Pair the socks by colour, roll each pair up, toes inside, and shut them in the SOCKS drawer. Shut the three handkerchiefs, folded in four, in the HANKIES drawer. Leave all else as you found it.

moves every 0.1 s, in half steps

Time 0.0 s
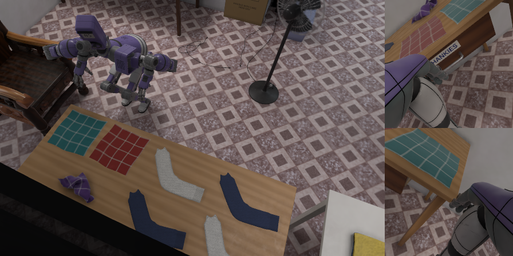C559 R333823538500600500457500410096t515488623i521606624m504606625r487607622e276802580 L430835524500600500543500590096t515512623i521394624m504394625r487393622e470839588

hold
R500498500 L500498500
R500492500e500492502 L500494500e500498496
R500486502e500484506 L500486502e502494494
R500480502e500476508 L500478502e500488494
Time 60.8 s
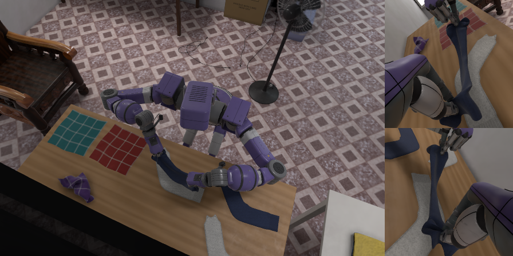C559 R466804396500600500543500410000t515538625i517551625m507545563r490543555e399777462 L513803355499600498596500471000t515463625i517448626m506455562r490457556e603780361

hold
hold
B500502500
B500505500
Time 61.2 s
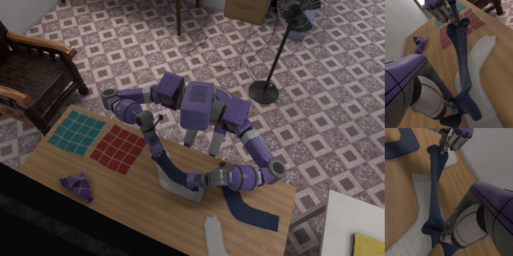C559 R466804396500600500543500410000t515538625i517551625m507545563r490543555e399777462 L513803355499600498596500471000t515463625i517448626m506455562r490457556e603780361

B500509500
R502500500 B500514500
B500518500
B500522500
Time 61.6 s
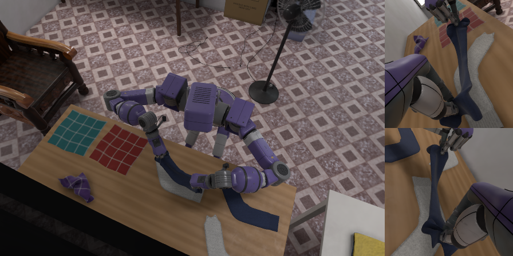C559 R471804393500600500543500410000t515538625i517551625m507545563r490543555e404777460 L518803353499600498596500471000t515463625i517448626m506455562r490457556e608780358

B500526501
B500528501
B500531500
B500533500
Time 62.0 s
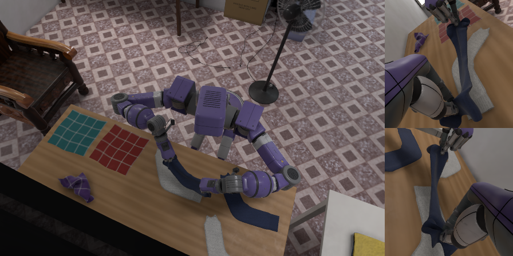C559 R482804388500600500543500410000t515538625i517551625m507545563r490543555e415777454 L529803347499600498596500471000t515463625i517448626m506455562r490457556e619780353

B500535501
B500537501
B500538500
B500537500
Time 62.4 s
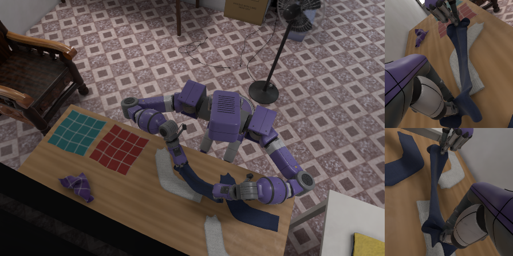C559 R497804381500600500543500410000t515538625i517551625m507545563r490543555e430777447 L544803340499600498596500471000t515463625i517448626m506455562r490457556e634780346

B500536501
B500536501
B500535500
B500533500
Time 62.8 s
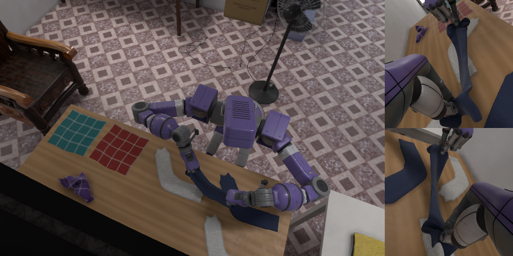C559 R512804374500600500543500410000t515538625i517551625m507545563r490543555e444777440 L559803333499600499596500471000t515463625i517448626m506455562r490457556e649780340

B500531500
B500529501
B500527501
B500523500
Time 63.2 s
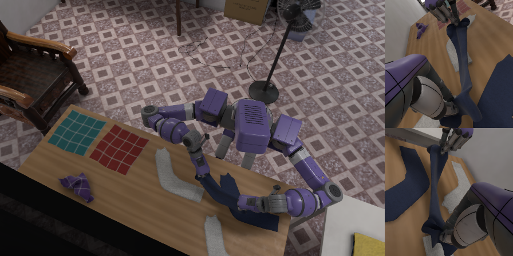C559 R524804368500600500543500410000t515538625i517551625m507545563r490543555e456777435 L571803328499600499596500471000t515463625i517448626m506455562r490457556e660780335

B500519500
B500514500
B500511500
B500507500
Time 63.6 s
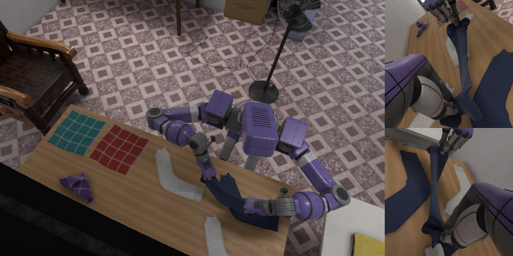C559 R530804366500600500543500410000t515538625i517551625m507545563r490543555e462777432 L577803325499600499596500471000t515463625i517448626m506455562r490457556e667780332

hold
hold
B500501500
B500502500
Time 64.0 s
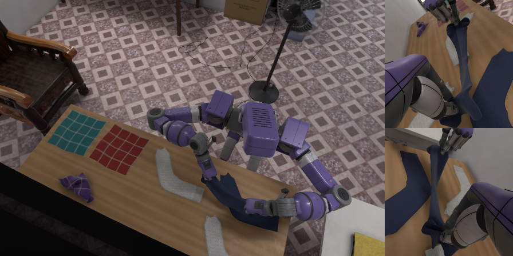C559 R530804365500600500543500410000t515538625i517551625m507545563r490543555e463777431 L577803325499600498596500471000t515463625i517448626m506455562r490457556e667780331

B500504500
B500505500
B500505500
B500505500
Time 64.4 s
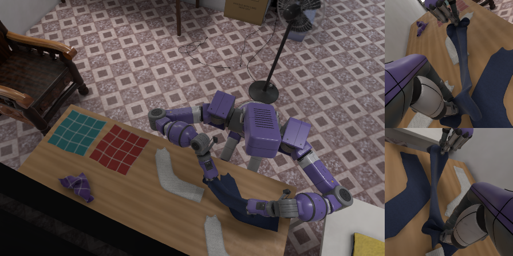C559 R532804364500600500543500410000t515538625i517551625m507545563r490543555e465777431 L579803324499600498596500471000t515463625i517448626m506455562r490457556e669780330

B500506500
B500508500
B500508500
B500509500
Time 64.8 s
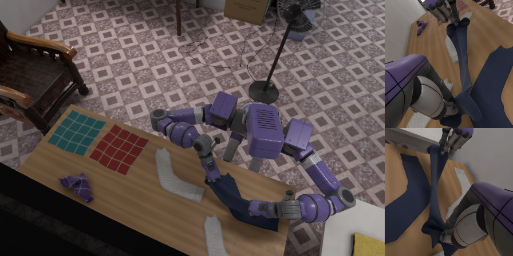C559 R535804363500600500543500410000t515538625i517551625m507545563r490543555e467777429 L582803323499600499596500471000t515463625i517448626m506455562r490457556e672780329

B500509501
B500509501
B500510500
B500510500
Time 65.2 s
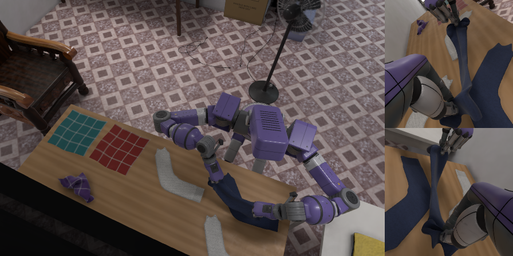C559 R539804361500600500543500410000t515538625i517551625m507545563r490543555e471777427 L586803321499600498596500472000t515463625i517448626m506455562r490457556e676780327

B500510500
B500511500
B500511500
B500511500
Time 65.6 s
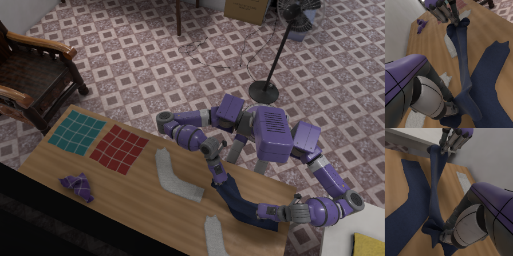C559 R543804359500600500543500410000t515538625i517551625m507545563r490543555e476777425 L590803319499600498596500472000t515463625i517448626m506455562r490457556e680780325

B500510500
B500510500
B500510500
B500510500
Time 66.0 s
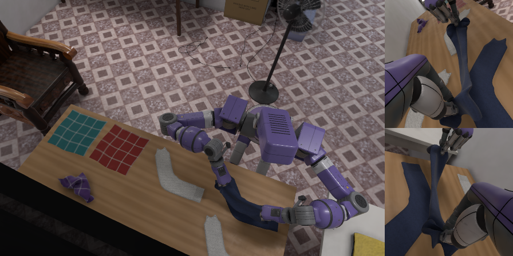C559 R547804357500600500543500410000t515538625i517551625m507545563r490543555e480777423 L594803317499600498596500472000t515463625i517448626m506455562r490457556e684780324

B500509500
B500509500
B500508500
B500508500
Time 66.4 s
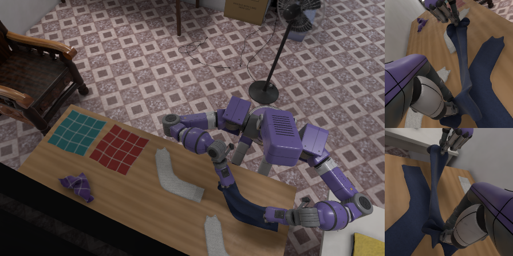C559 R551804356500600500543500410000t515538625i517551625m507545563r490543555e483777422 L598803315499600499596500472000t515463625i517448626m506455562r490457556e688780322

B500507501
B500506501
B500505500
B500505499
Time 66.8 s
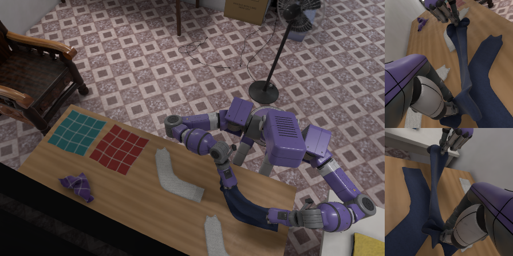C559 R553804354500600500544500410000t515538625i517551625m507545563r490543555e486777420 L600803314499600499596500472000t515463625i517448626m506455562r490457556e690780321

B500504500
B500503500
hold
B500501500
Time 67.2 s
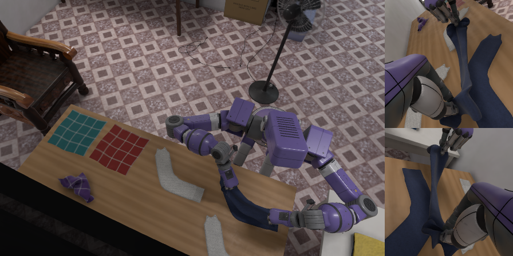C559 R555804354500600500543500410000t515538625i517551625m507545563r490543555e487777420 L602803314499600499596500472000t515463625i517448626m506455562r490457556e692780320

hold
hold
hold
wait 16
E492494
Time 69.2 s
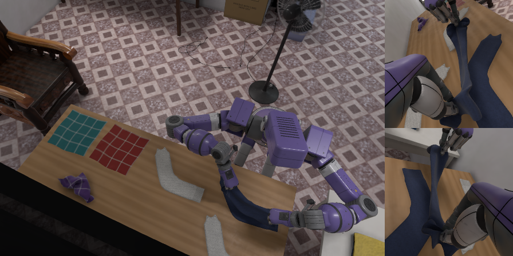C559 R555804354500600500544500410000t515538625i517551625m507545563r490543555e487777420 L602803314499600498596500472000t515463625i517448626m506455562r490457556e692780320

E470480
E445464
E433455
E443462
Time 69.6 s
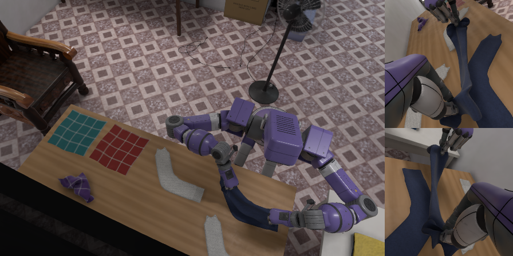C559 R555804354500600500544500410000t515538625i517551625m507545563r490543555e487777420 L602803314499600499596500472000t515463625i517448626m506455562r490457556e692780320

hold
hold
hold
hold
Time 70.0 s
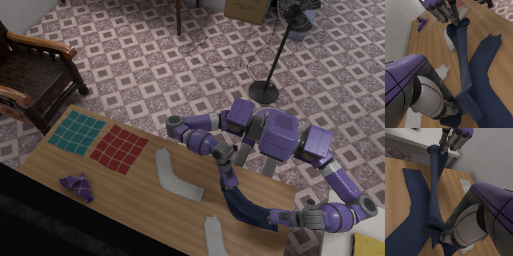C559 R555804354500600500544500410000t515538625i517551625m507545563r490543555e487777420 L602803314499600498596500472000t515463625i517448626m506455562r490457556e692780320

hold
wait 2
B496500500
B483500500
B467500500
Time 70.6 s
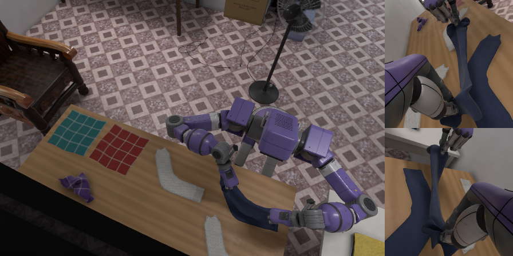C559 R555804355500600501544500410000t515538625i517551625m507545563r490543555e488777422 L602804315500600499596500472000t515463625i517448626m506455562r490457556e693780323

B456500500
B455500500
B464500500
B480500500
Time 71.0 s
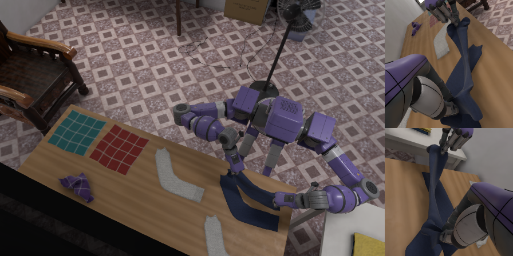C559 R564803374500600500544500410000t515538625i517551625m507545563r490543555e496777439 L611803334499600498596500472000t515463625i517448626m506455562r490457556e701780339

hold
hold
hold
hold
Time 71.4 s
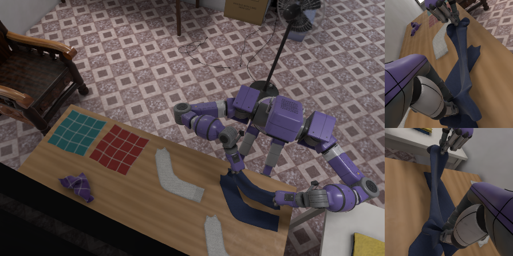C559 R564804374500600500543500410000t515538625i517551625m507545563r490543555e496777440 L611804333499600499596500472000t515463625i517448626m506455562r490457556e701780340

hold
hold
hold
hold
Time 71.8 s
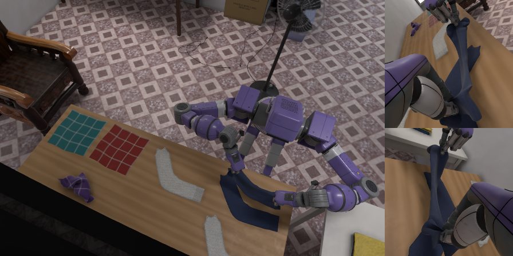C559 R564804374500600500544500410000t515538625i517551625m507545563r490543555e496777440 L611803334499600499596500472000t515463625i517448626m506455562r490457556e701780340

hold
hold
hold
hold
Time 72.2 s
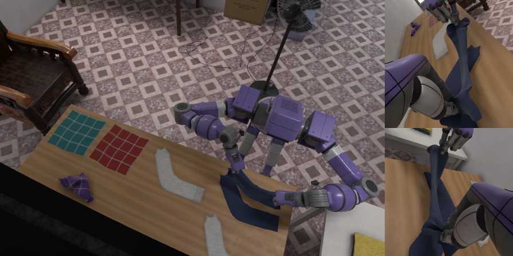C559 R564804374500600500544500410000t515538625i517551625m507545563r490543555e496777440 L611803334499600498596500472000t515463625i517448626m506455562r490457556e701780341

hold
hold
hold
hold
hold
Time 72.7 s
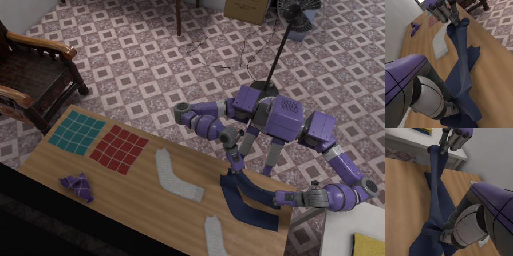C559 R564804374500600500544500410000t515538625i517551625m507545563r490543555e496777440 L611803334499600498596500472000t515463625i517448626m506455562r490457556e701780341

R496504491 L492504488
R492508482 L485508476
R485512472500502500500 L479512464
R482516466 L475516456
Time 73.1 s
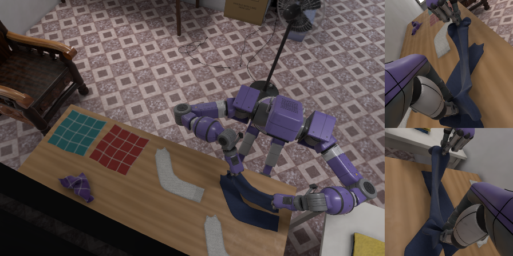C559 R562805371500600500543500410000t515538625i517551625m507545563r490543555e497778439 L608805329499600499596500472000t515463625i517448626m506455562r490457556e698781339

R481522465500504500500 L473524451
R482526466 L473528451502502499500
R486530471 L476530458
R488532475498502501500 L479532465
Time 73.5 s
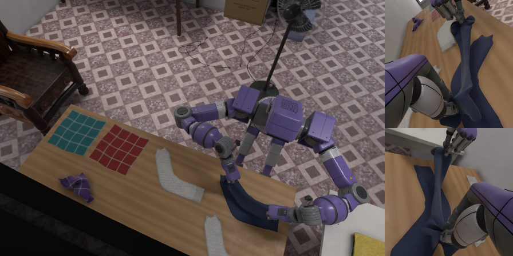C559 R559811363500600501542500409000t515538625i517551625m507545563r490543555e497781437 L603811319500600500596500471000t515463625i517448626m506455562r490457556e690784335

R492536482498504501500 L486536474
R494538487500504500500 L491538480
R497538493 L495538489e496510500
R500540500500502500500 L498542496500500500500e504508503
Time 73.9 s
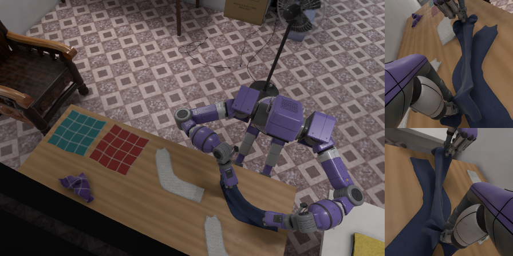C559 R557819360500600501539501408000t515538625i517551625m507545563r490543555e498785436 L600819314500600500596500471000t515463625i517448626m506455562r490457556e687787335

R505546506 L504546503e510514507
R509552509 L510550507
R510552513 L511550510
R512548516 L512550512
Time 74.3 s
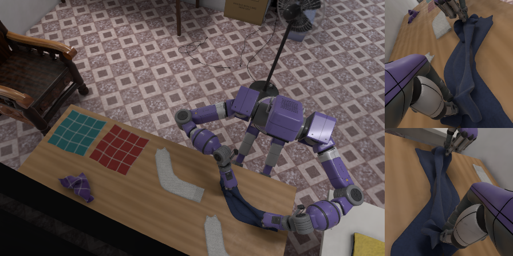C559 R559830362500600501539501408000t515538625i517551625m507545563r490543555e498790439 L602830316500600500596500471000t515463625i517448626m506455562r490457556e689791337

R515542517 L516544515
R517536517 L517536517
R513526514 L513526514
R510520513e500502504 L511520510
